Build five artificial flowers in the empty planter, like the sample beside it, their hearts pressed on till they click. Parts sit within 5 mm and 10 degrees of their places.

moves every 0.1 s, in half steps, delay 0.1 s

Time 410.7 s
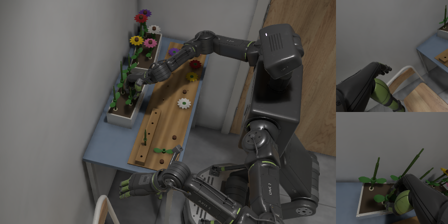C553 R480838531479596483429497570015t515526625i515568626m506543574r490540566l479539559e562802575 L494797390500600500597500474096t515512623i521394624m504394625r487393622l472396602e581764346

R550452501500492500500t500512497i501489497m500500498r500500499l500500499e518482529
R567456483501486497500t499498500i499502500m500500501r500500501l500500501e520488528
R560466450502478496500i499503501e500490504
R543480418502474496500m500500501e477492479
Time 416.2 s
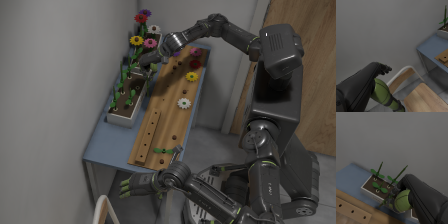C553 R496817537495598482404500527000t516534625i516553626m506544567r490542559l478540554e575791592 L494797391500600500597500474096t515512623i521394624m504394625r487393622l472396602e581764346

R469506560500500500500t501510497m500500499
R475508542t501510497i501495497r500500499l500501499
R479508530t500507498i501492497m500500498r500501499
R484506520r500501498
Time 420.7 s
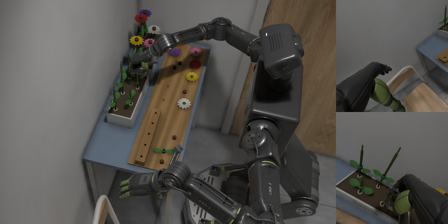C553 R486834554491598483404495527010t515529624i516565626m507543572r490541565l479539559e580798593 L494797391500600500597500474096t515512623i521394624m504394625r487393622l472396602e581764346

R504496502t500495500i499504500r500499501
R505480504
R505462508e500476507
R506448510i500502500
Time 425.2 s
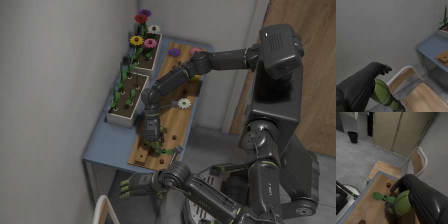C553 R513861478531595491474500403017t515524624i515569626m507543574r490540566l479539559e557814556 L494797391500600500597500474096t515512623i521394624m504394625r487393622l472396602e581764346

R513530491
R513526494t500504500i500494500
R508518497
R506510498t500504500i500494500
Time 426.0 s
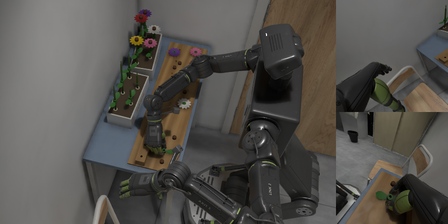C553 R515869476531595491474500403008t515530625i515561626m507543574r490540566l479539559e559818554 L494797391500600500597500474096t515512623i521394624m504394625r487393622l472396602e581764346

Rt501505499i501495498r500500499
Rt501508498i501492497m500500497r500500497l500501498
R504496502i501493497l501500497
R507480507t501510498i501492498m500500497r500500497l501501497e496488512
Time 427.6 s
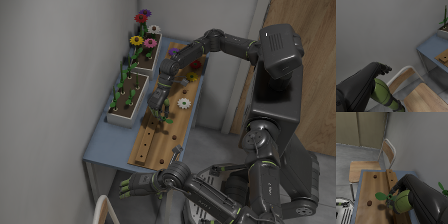C553 R514844504521595476426500433005t515531624i516559626m507544568r490541560l479540555e574806585 L494797391500600500597500474096t515512623i521394624m504394625r487393622l472396602e581764346

R479466556500538500500
R477466557500538500500
R477468557500538500500
R474466557500538500500
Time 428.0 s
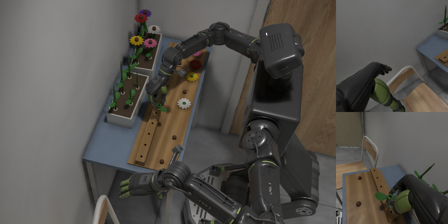C553 R509836516514594470410500457005t515531624i516559626m507544568r490541560l479540555e580802591 L494797391500600500597500474096t515512623i521394624m504394625r487393622l472396602e581764346

R474468557500538500500
R474470557500538500500
R473468558500538500500
R472468556500538500500
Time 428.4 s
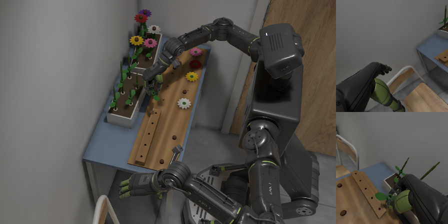C553 R503830527505594467401500484005t515531624i516559626m507544568r490541560l479540555e583798595 L494797391500600500597500474096t515512623i521394624m504394625r487393622l472396602e581764346

R471472554500538500500
R471472554501538502500
R471472554501538502500
R471474554500538500500e491480501
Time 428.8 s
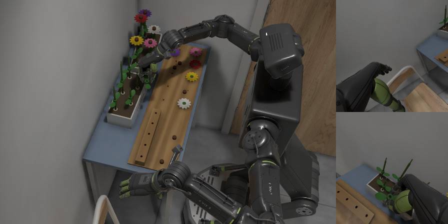C553 R495824539496594467401500512005t515531624i516559626m507544568r490541560l479540555e583796596 L494797391500600500597500474096t515512623i521394624m504394625r487393622l472396602e581764346

R471474552500536500500
R475478547502532499500
R478482540503528501500
R483486530501522502500
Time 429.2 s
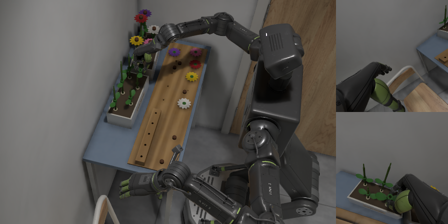C553 R489819550488594469407501538005t515531624i516559626m507544568r490541560l479540555e581792595 L494797391500600500597500474096t515512623i521394624m504394625r487393622l472396602e581764346

R488488522500516500500
R493492519500512500500
R497494514501508502500
R500496507
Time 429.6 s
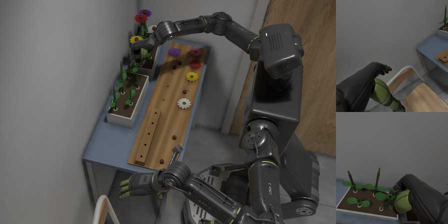C553 R485817555484594471413500550005t515531624i516559626m507544568r490541560l479540555e579791594 L494797391500600500597500474096t515512623i521394624m504394625r487393622l472396602e581764346

R500498504500502500500
hold
hold
hold
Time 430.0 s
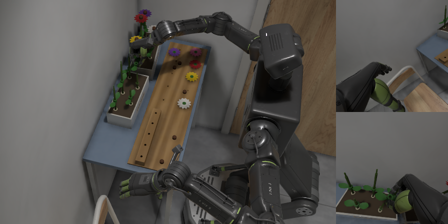C553 R485817556483594472414500552005t515531624i516559626m507544568r490541560l479540555e579791594 L494797391500600500597500474096t515512623i521394624m504394625r487393622l472396602e581764346

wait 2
Re497512495
Re494536487
Re490552478
Re489558471
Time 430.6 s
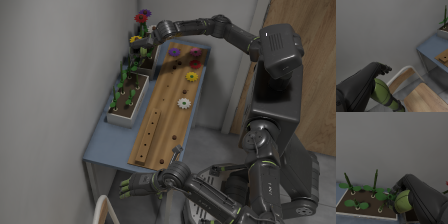C553 R485817556483594472414500552005t515531624i516559626m507544568r490541560l479540555e578794593 L494797391500600500597500474096t515512623i521394624m504394625r487393622l472396602e581764346

Re487556468
Re485558462
R503498501e485556458
Re482554452
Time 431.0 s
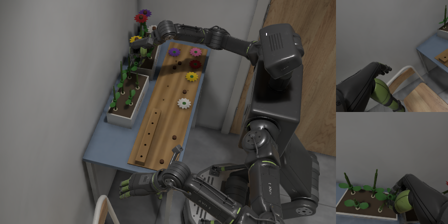C553 R485817557483594472414500551005t515531624i516559626m507544568r490541560l479540555e576807586 L494797391500600500597500474096t515512623i521394624m504394625r487393622l472396602e581764346

Re481550448
Re481546444
Re478542440
Re480538439
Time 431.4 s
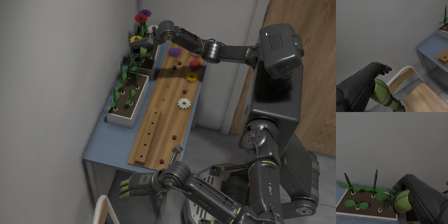C553 R485817557483594472414500551005t515531624i516559626m507544568r490541560l479540555e572818576 L494797391500600500597500474096t515512623i521394624m504394625r487393622l472396602e581764346

R503498501500500500500e485522458
hold
R503498501t502505499
hold
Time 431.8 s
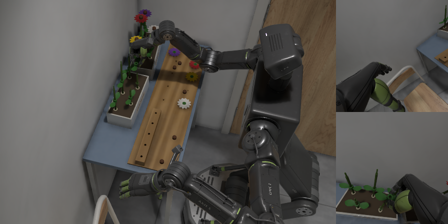C553 R485817557483595472414500551005t515531624i516559626m507544568r490541560l479540555e569823567 L494797390500600500597500474096t515512623i521394624m504394625r487393622l472396602e581764346

hold
R505512497
R506528491
R508534490498500501500
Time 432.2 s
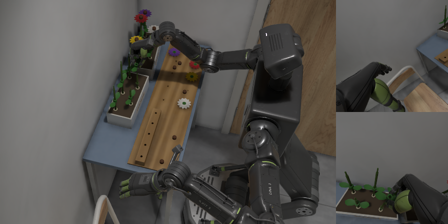C553 R485819556483595472414500551005t516531625i516559626m507544568r490541560l479540555e570824567 L494797391500600500597500474096t515512623i521394624m504394625r487393622l472396602e581764346

R506530491
R505528497
R502526499
R501524502
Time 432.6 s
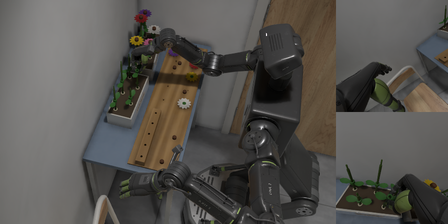C553 R486826554483594472414500551005t516531625i516559626m507544568r490541560l479540555e573828566 L494797391500600500597500474096t515512623i521394624m504394625r487393622l472396602e581764346

R503522501
R504516502
R502510503
R501506502t500506499
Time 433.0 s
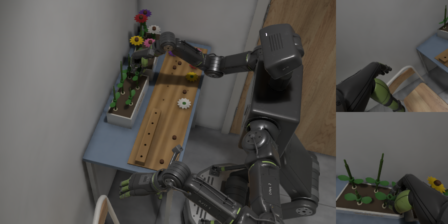C553 R485830554482594472414500551005t516531625i516559626m507544568r490541560l479540555e576830565 L494797391500600500597500474096t515512623i521394624m504394625r487393622l472396602e581764346

hold
R503504501500500500500
Rt500508498i501494498
Rt499509498i501493498m500500499r499501499
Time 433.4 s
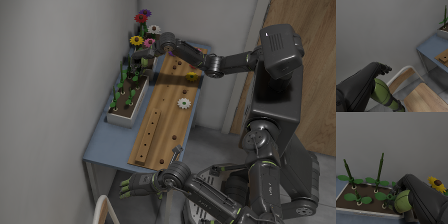C553 R485830554482594472414499551005t516531625i516558625m507544568r490541560l479540555e576831565 L494797390500600500597500474096t515512623i521394624m504394625r487393622l472396602e581764346

R503496501i501492498m500501498r499501498l500501499
R503490501t500509498l500501498
R501490502m500500498r500501498
Rt501506498i501494498
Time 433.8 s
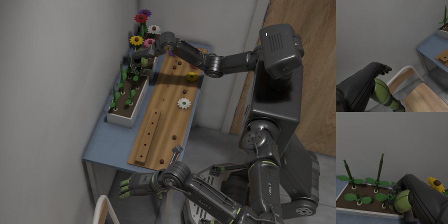C553 R485829554482594472414499552005t515531625i516559626m507545566r490542559l478541553e575830565 L494797391500600500597500474096t515512623i521394624m504394625r487393622l472396602e581764346

R502500503m500500501r500500501l500500501
R502504503l500499501
R502508503t501506499l501499502
R504508502m500500501
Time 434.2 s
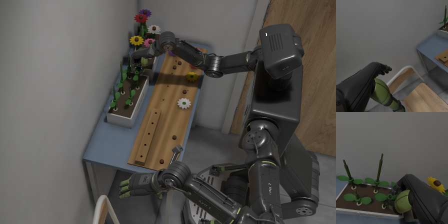C553 R485830555482594472414499551005t515531624i516559626m507544567r490542559l478541554e575830565 L494797391500600500597500474096t515512623i521394624m504394625r487393622l472396602e581764346

hold
R503504501
hold
Rt501507498
R503502501t501508498i501493498l500500499
R503496501t501509498i501492498m500500499r500500499l500501499
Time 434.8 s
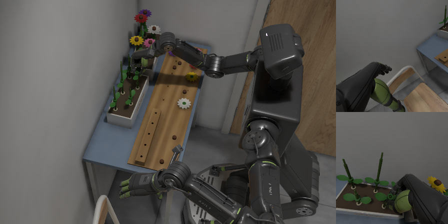C553 R485830555482594472414499552005t515531625i516558626m507544567r490542560l479540555e576831565 L494797390500600500597500474096t515512623i521394624m504394625r487393622l472396602e581764346

R503488501m500500498r500500498l500501498
Rt500507498i501493498
R503492498t500505498i501494498
R503500498m499500501r500500501l500499501
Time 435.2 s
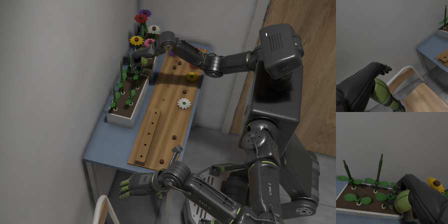C553 R485829555482594472414499552005t515531625i516559626m507544566r490542558l478541553e575830565 L494797391500600500597500474096t515512623i521394624m504394625r487393622l472396602e581764346

R503504501t501506499m499500502r500500502
R503508501i501495499l501499502
R504508502
hold
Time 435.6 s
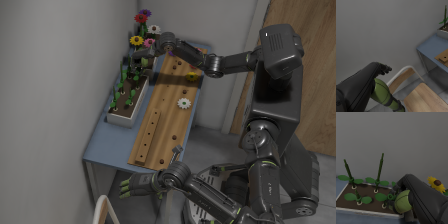C553 R486830554482594472414499551006t515531625i516558626m506544567r490542560l478540554e576831565 L494797391500600500597500474096t515512623i521394624m504394625r487393622l472396602e581764346

hold
R501498502
hold
R501500502
R503512501500502500500
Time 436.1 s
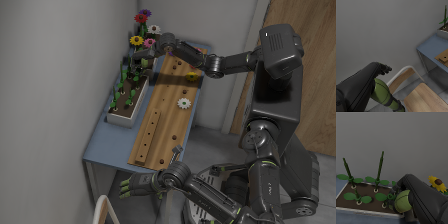C553 R486831554482594472414499552006t515531625i516559626m506544567r490542560l479540555e576831565 L494797391500600500597500474096t515512623i521394624m504394625r487393622l472396602e581764346

R503526501500504500500
R502536499500506500500
R503542501500506500500
R503536501
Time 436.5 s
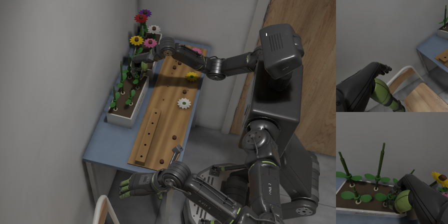C553 R485838554482594472416500555006t515531625i516559626m506544567r490542560l479540555e579834563 L494797391500600500597500474096t515512623i521394624m504394625r487393622l472396602e581764346

R503526501500502500500
R501514502501502502500
R503508501500502500500t501504499i500495499
R503502501t500501500i500498500
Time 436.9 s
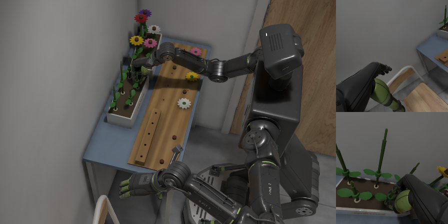C553 R485843554481594473417499556006t515531625i516559626m506544567r490542560l479540555e581836563 L494797391500600500597500474096t515512623i521394624m504394625r487393622l472396602e581764346

Rt500499500i500501500
Rt500497500i500503500
Rt500495500i500505500
Rt500492500i499511499m500500502r500500502l500500502
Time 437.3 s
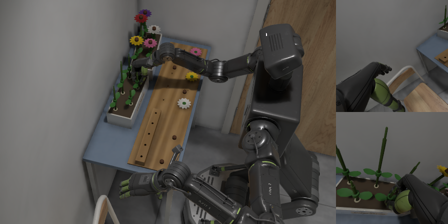C553 R485843554481594473417500556009t515529625i516561626m506545567r490542560l479540555e581836563 L494797391500600500597500474096t515512623i521394624m504394625r487393622l472396602e581764346

Rt500496500i499508499r500498503l500499502
Rt500499499i499505499m500500502r500498503l500499503
Rm500500502r500499503
Ri500499500m500500502l500500502
Rm500500502r500500502
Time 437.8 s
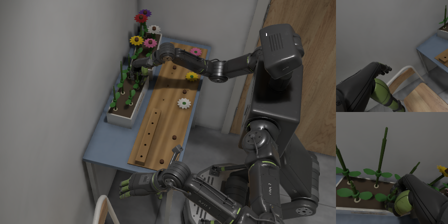C553 R485843554481594473417500556017t515525624i515569626m506544571r490540565l478539558e581836563 L494797391500600500597500474096t515512623i521394624m504394625r487393622l472396602e581764346

Rm500500502l500500502
Rm500500502r500500501
Rm500500502
hold
R502496503t500494500i500506500m500500501
R505482508t500482500i500518500m500500501
R510464512t500479500i500521500
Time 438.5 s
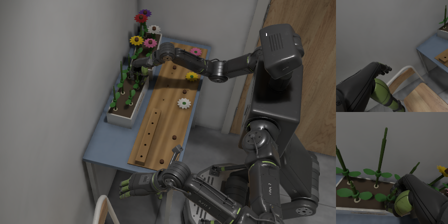C553 R486841555481594473417500556026t515519624i515575626m506544574r490540566l478539560e581836563 L494797391500600500597500474096t515512623i521394624m504394625r487393622l472396602e581764346

R517450513
R524444511
R536432512502502499500
R552422512
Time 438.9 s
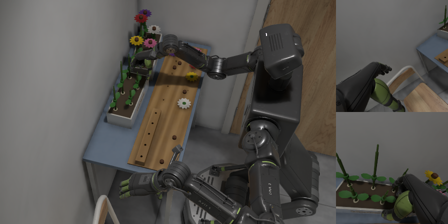C553 R489832557481594473417500556049t515503624i515590626m506544574r490540566l478539560e579833565 L494797391500600500597500474096t515512623i521394624m504394625r487393622l472396602e581764346

R564418514503502498500
R569418515504504495500
R576422518504504495500e499462543
R579428520504504495500e515448569
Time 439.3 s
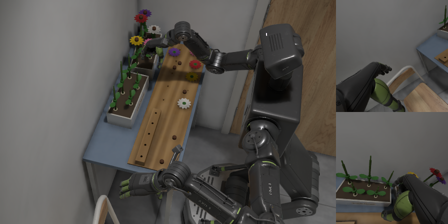C553 R503815560482595476419499558050t515503624i515590626m506544574r490540566l478539560e578829570 L494797391500600500597500474096t515512623i521394624m504394625r487393622l472396602e581764346

R583438526504504495500e539430594
R589448531504504495500e561422603
R596462536506504494500e580424596
R599476539504504495500e600432583
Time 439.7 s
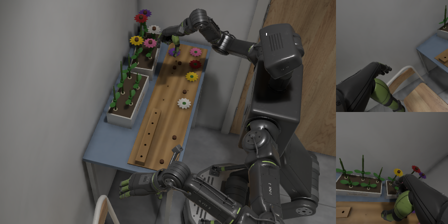C553 R521803565484597481421499561050t515503624i515590626m506544574r490540566l478539560e586815588 L494797391500600500597500474096t515512623i521394624m504394625r487393622l472396602e581764346

R596496543503502493500e627434573
R593512545503502493500e645440557
R579522542502504496500
R561528537502504496500
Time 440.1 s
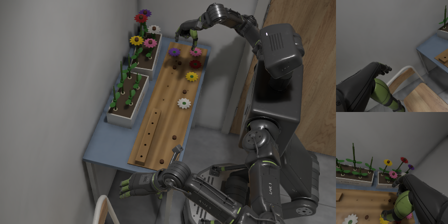C553 R542804575487598485422500563050t515503624i515590626m506544574r490540566l478539560e618800605 L495797391500600500597500474096t515512623i521394624m504394625r487393622l472396602e581764346

R549528533502502496500e584498498
R547534532502502496500e562536482
R545542533502502496500
R545548538502504496500
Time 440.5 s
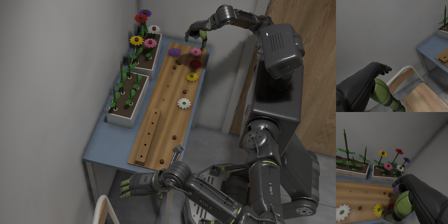C553 R551810581489598486423501564050t515503624i515590626m506544574r490540566l478539560e631802604 L495797391500600500597500474096t515512623i521394624m504394625r487393622l472396602e581764346

R548558545504504495500e560572452
R551570550506504494500e573560447
R549576554506504494500e573554439
R543580556506504494500e563548436
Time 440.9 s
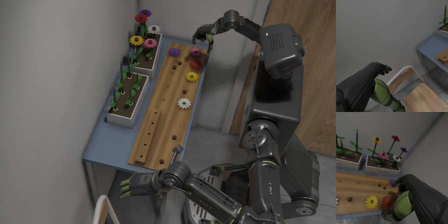C553 R561823591492599489425501566050t515503624i515590626m506544574r490540566l478539560e644817593 L495797391500600500597500474096t515512623i521394624m504394625r487393622l472396602e581764346

R535582558506504494500
R526584559506504494500
R518582562506506494500
R513580565507504496500
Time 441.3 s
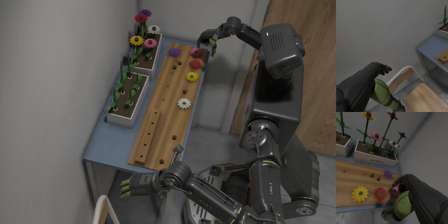C553 R568841604495600493427501568050t515503624i515590626m506544574r490540566l478539560e655826581 L495797391500600500597500474096t515512623i521394624m504394625r487393622l472396602e581764346

R503574567505504497500
R492568569505504497500
R483552566505504497500
R477536557505502497500
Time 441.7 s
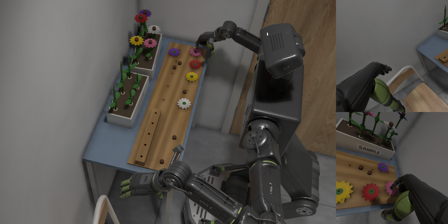C553 R568856619498600497429501570050t515503624i515590626m506544574r490540566l478539560e657828578 L495797391500600500597500474096t515512623i521394624m504394625r487393622l472396602e581764346

R477522546503502498500
R479510537
R484504527502502499500
R487502517
